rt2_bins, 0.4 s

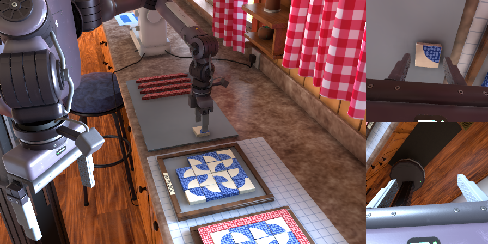R 469 -335 361, 0 0 -100, 0 -100 0, 110. L 369 414 49, 0 0 -100, 69 -72 0, 60. Base. Camera 826 -625 762, -39 76 -53, 90 44 -2

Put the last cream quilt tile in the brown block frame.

0 128 128 128 128 128 128 0 129 127 128 128 128 128 117 128 128 128
